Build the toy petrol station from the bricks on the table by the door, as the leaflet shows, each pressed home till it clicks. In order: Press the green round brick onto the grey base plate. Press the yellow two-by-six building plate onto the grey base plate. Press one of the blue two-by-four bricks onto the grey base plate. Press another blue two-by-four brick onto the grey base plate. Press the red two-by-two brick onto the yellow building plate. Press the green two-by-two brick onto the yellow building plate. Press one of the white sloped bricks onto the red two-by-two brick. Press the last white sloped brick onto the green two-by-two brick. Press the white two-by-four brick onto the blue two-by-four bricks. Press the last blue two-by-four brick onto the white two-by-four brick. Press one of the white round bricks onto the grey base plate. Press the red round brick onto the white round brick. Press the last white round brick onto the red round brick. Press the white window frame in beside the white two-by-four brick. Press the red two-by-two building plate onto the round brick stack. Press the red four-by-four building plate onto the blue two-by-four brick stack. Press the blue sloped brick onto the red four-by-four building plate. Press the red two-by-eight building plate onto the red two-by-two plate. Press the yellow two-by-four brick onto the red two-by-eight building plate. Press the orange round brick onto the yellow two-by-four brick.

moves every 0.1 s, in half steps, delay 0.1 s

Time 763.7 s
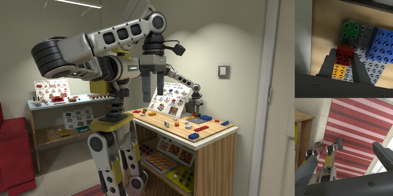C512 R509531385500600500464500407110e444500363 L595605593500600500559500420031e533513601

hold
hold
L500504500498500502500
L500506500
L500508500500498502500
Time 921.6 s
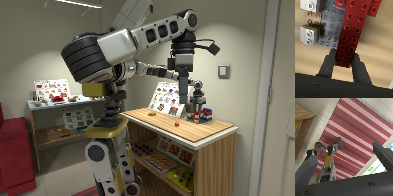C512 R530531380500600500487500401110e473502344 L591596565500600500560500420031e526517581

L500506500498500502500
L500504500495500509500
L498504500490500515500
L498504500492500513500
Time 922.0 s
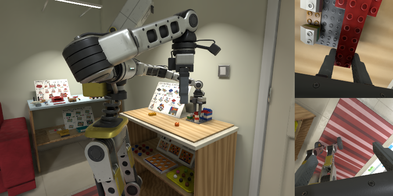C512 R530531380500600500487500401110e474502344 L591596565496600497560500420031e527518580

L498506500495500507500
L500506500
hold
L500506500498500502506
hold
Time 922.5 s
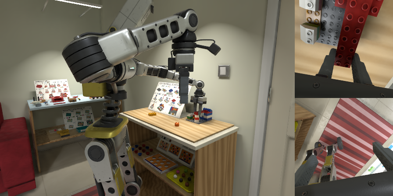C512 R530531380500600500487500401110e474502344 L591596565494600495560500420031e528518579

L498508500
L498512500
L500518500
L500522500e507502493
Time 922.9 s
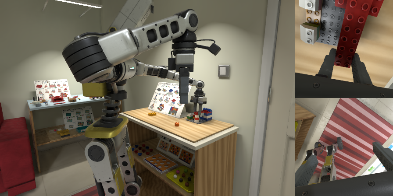C512 R530531380500600500487500401110e474502344 L591596565494600495560500420032e528518579

L498526500
hold
L498524500
hold
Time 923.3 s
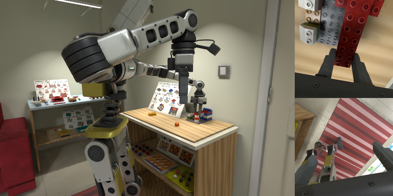C512 R530531380500600500487500401110e474502344 L591596565494600495560500420032e528518578

hold
L500512500
L498502500500502502510
L498500500500502502509
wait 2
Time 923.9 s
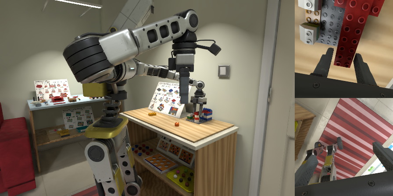C512 R531531380500600500487500401110e474502344 L591596565493600495560500420041e528517579

L500496500
L502474500
L502454500
L500462500
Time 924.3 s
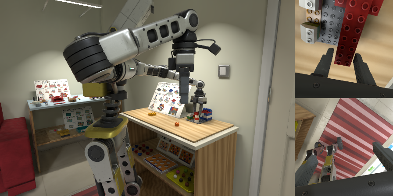C512 R531531380500600500487500401110e474502344 L591593565493600495559500420041e527515580

L502484504500498498473
L524498519505498491500
L544502533510500487500
L533508524
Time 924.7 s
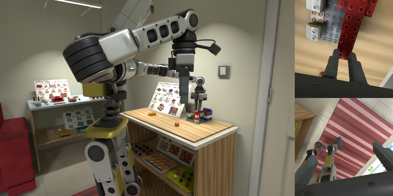C512 R530531380500600500487500401110e474502344 L595589567497600497560500420014e528515579

L513516508503500496500
L502520502
L500522500
L500524500
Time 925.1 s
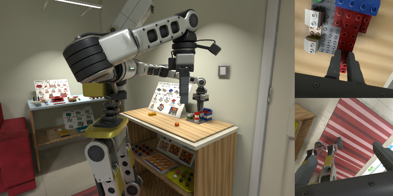C512 R530531380500600500487500401110e474502344 L598592569500600500560500420014e529516578

L500530500
L500528500
hold
hold
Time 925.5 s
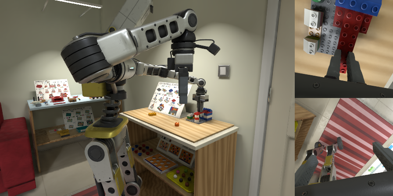C512 R530531380500600500487500401110e474502344 L598592569500600500560500420014e529517577

L500514500
L500500500
L500492500
L504488503
L524488517
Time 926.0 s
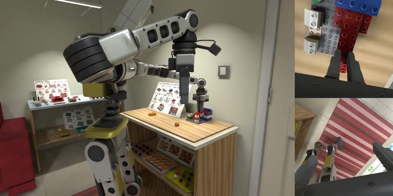C512 R531531380500600500487500401110e474502344 L598592570500600500560500420014e529516578

L546492533
L546498535
L535502526
L527502521
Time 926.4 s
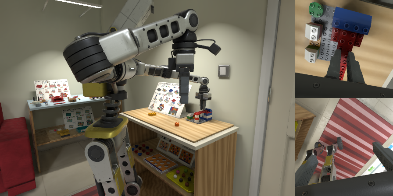C512 R531531380500600500487500401110e474502344 L606590575500600500560500420014e537519567

L522502517
Le534514427
Le517506460
Le508504479
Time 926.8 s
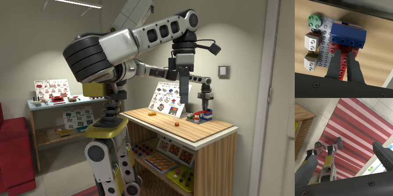C512 R531531380500600500487500401110e474502344 L610590578500600500560500420014e542521557

L500500502500500500500e508502481
hold
hold
L494504499e481492545
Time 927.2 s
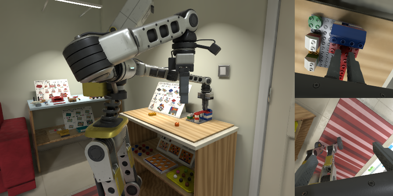C512 R531531380500600500487500401110e474502344 L610590578500600500560500420014e543522554

L487506493
L481508490500500500500
L489508491
L496512497
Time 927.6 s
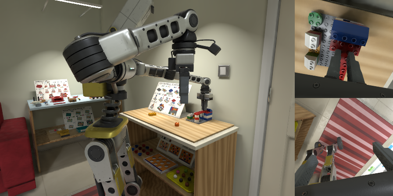C512 R530531380500600500487500401110e474502344 L607592577500600500560500420014e538519566

L500518500500500500500
L500520500
L500522500
hold
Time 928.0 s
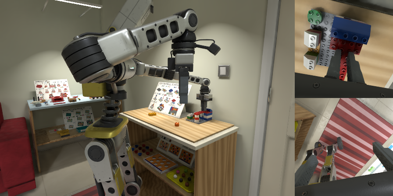C512 R530531380500600500487500401110e474502344 L607592577500600500560500420014e538520565

hold
L500510500
L498498500
L492480503500502500500
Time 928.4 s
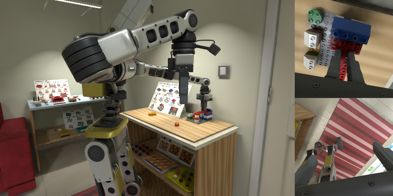C512 R530531380500600500487500401110e474502344 L607592577500600500560500420014e538520566

L479466511
L452466522500504500500
L423478531500506500500
L402488540500506500500e404474592
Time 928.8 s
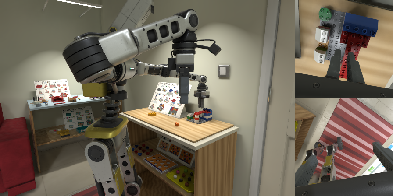C512 R531531380500600500487500401110e474502344 L597586581500600501557501418014e527514580

L391494545498506500500e401476580
L387500548498506502500
L387500548498508502500
L387502546500508500500
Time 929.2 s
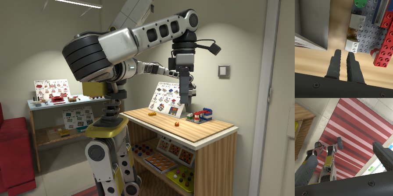C512 R530531380500600500487500401110e473501344 L574585591500600500553500415014e505510595

L385502546500508500500
L385504548500506502500
L387504548498506502533e395492515
L389508548498508502500e396496508
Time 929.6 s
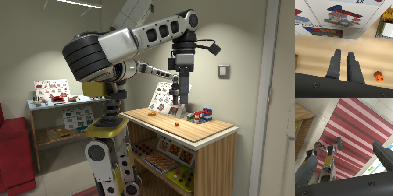C512 R530531380500600500487500401110e473502344 L550586601500600500549500413025e481508601

L387510546500508500500e397492500
L389514546500506500500e400488492
L389522546500506500500e412490486
L393534545500508502500e428492485
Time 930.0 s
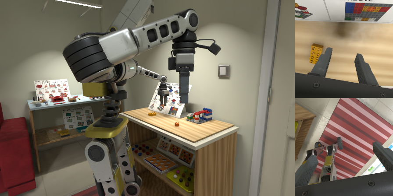C512 R530531380500600500487500401110e474502344 L526589611501600500544500410047e460506600

L398542542500508502500e438494483
L423552533500506500500
L452556522500504500500
L477544511
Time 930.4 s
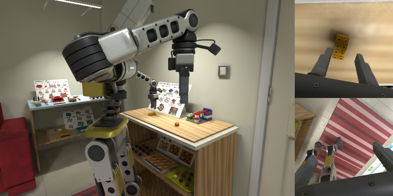C512 R530531380500600500487500401110e473501344 L509600618500600500540500408047e452506598

L492528503
L500514500
hold
hold
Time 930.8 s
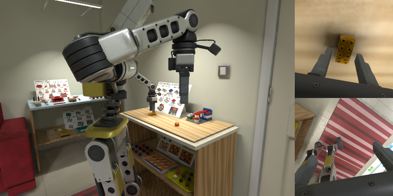C512 R530531380500600500487500401110e473501344 L508604619500600500540500408047e453506598

hold
L500508498
L500518498
L502526498
L500530498
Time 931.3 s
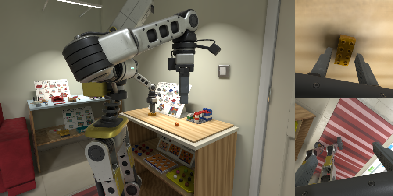C512 R530531380500600500487500401110e473501344 L508607618500600500540500408047e455507599

L500524500
L500514500500500500460
L500506500500500500460
L500502500500500500469
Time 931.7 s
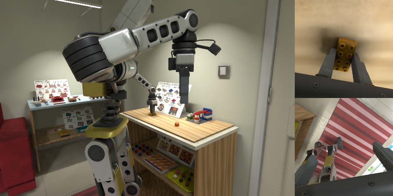C512 R530531380500600500487500401110e473501344 L508610618500600500540500408031e458508600

hold
L500498500
L500480500
L506456497500498500500
L523434487500496500500e477494493
L544422479500494500500
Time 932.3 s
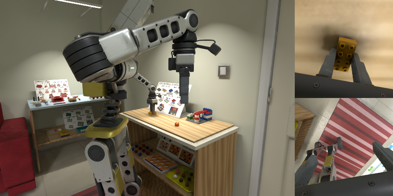C512 R530531380500600500487500401110e473502344 L509604618500600500540500409031e454506599

L569424468498494500500
L588434457498494500500
L603450449500492500500
L608462447500492500500
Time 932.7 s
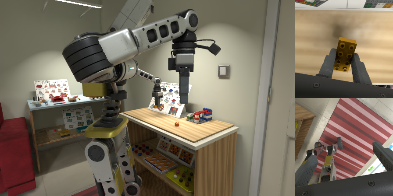C512 R530531380500600500487500401110e474502344 L525589610500600500545500411031e461506600

L610472444500494500500
L612478444500494500500
L612484446500492500500
L612488446500492500500
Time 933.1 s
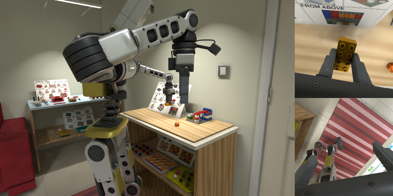C512 R530531380500600500487500401110e474502344 L548583598500600500549500413031e482508601

L612490444500492498500
L612492444500494498500
L612496444500494500500e610504461
L614500444500494500500e611500448
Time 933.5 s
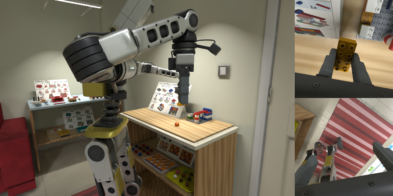C512 R530531380500600500487500401110e474502344 L572581586499600499554500416031e506511595

L614502446502492498500
L606510447502492498500
L584524458
L557536473500496498500
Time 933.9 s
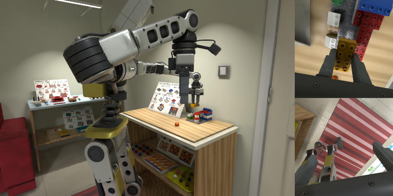C512 R530531380500600500487500401110e474502344 L595583574499600500559500419031e527513580

L529534488
L508526497
L500514502
L500504500
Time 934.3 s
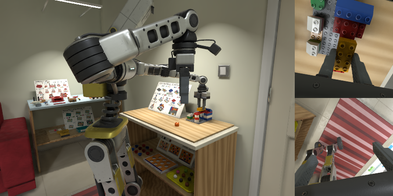C512 R530531380500600500487500401110e474502344 L601589572500600500560500420031e531516576

hold
hold
L500502500502500502500
L500504500502500504500
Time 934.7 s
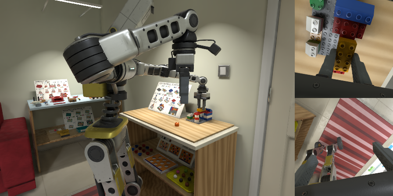C512 R530531380500600500487500401110e474502344 L601589572500600500560500420031e531516576

L500506500
L498506502
L500506502
L502506502
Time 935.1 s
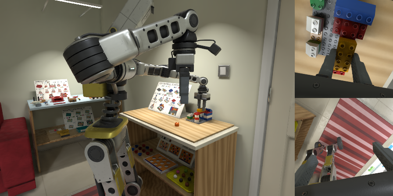C512 R530531380500600500487500401110e474502344 L601590572499600501560501420031e532517575

L500510500
L500516500
L500522500
L500526500
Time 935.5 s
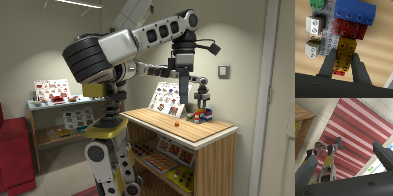C512 R530531380500600500487500401110e474502344 L601590572499600501560501420031e532517574

L500526500
L500522500
hold
hold
L500512500
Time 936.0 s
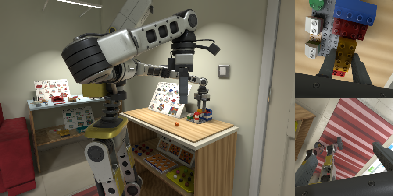C512 R530531380500600500487500401110e474502344 L601591572499600501560501420031e532518574

L500502500500500500510
L500500500
hold
hold
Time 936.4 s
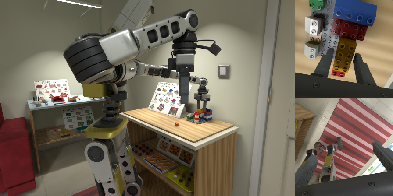C512 R531531380500600500487500401110e474502344 L601591572499600501560501420041e532517575

L500496500
L500480500
L496462498
L472454487
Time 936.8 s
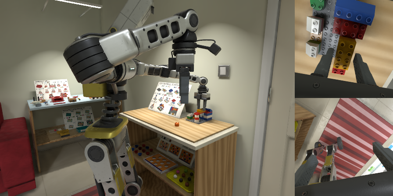C512 R531531380500600500487500401110e474502344 L601587572499600501560501420041e531515576

L442458473e450468552
L417476462e436476558
L402492455498500500506e434486554
L398506452
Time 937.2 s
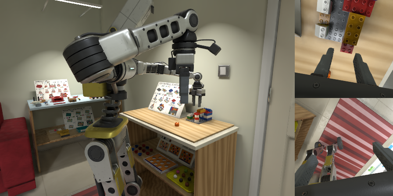C512 R530531380500600500487500401110e474501344 L585581564500600501560501420047e519510588

L397514450
L400524452
L402534453
L410552458
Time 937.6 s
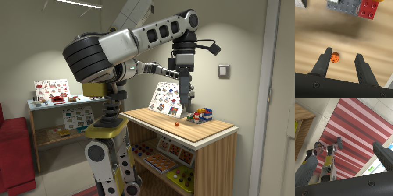C512 R530531380500600500487500401110e474502344 L564586554500600500560500420047e507511594

L423568465
L451572476
L474566487
L491546495
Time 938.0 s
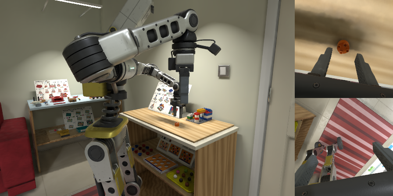C512 R530531380500600500487500401110e474502344 L552600549500600500560500420047e506514595

L496528498
L500512500
hold
hold
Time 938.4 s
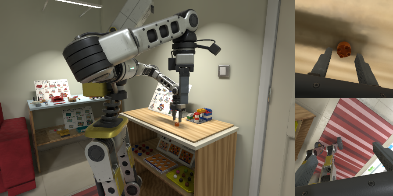C512 R530531380500600500487500401110e474502344 L552604549500600500560500420047e507515594

hold
L500508500
L500518500
L500528500e511502495
L500532500
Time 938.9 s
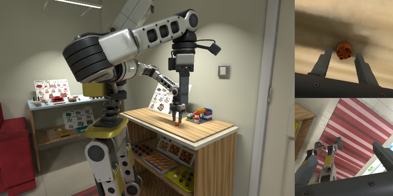C512 R530531380500600500487500401110e474502344 L552607549499600500560500420047e508516593

L500524500
L498514500500500500460
L500504500500500498460
L500502500500500500470
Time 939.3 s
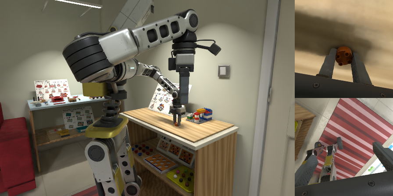C512 R530531380500600500487500401110e473501344 L552611549500600500560500420030e509517593

hold
L502496500500500500500
L502478500500502498500
L502456502500506500500
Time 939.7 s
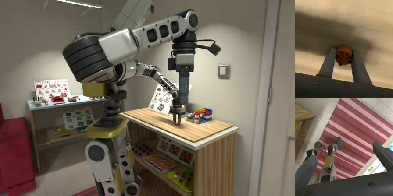C512 R531531380500600500487500401110e473502344 L552609549500600500559500419031e509516593

L509430505500512500500
L521410510500518500500
L543402521500522500500
L562408531500524502500
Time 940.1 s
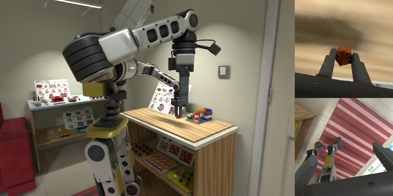C512 R530531380500600500487500401110e473501344 L557591551501600500549500413031e505512595

L583426538500526502500
L596444545500526500500e544486481
L605460550500526500500e555488471
L609474551502524500500e562494462
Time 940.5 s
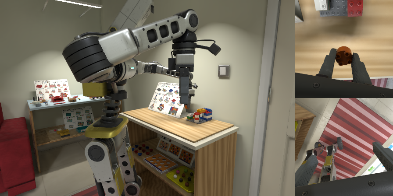C512 R530531380500600500487500401110e474502344 L576578560499600499532499405031e513509591

L609488551502524498500e571500453
L605500550502524498500
L581522539502520498500
L553540526502516498500
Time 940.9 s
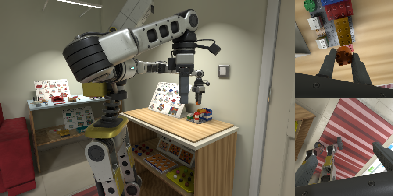C512 R531531380500600500487500401110e474502344 L597578570499600499516499401031e527510580

L526540515502510498500
L509530505
L500518500
hold
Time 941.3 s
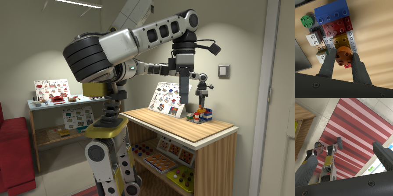C512 R530531380500600500487500401110e474502344 L601584572500600500511500401031e530514577

hold
L500500502
hold
hold
L500506500500500502500
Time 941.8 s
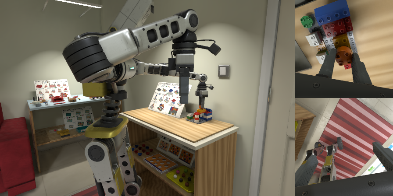C512 R530531380500600500487500401110e474502344 L601584572500600500512500401031e530514577

L500512500
L500510500
L502506500
L502512500
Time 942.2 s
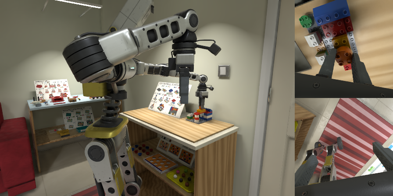C512 R530531380500600500487500401110e474502344 L601586572499600500511500401031e531515576

L500522500
L500522500
hold
hold
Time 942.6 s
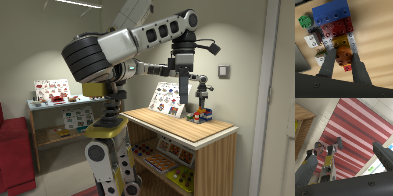C512 R530531380500600500487500401110e473502344 L601587572500600500512500401031e531515575

L500508500
L500502500498500502510
L500500500
L500500500500500500500
hold
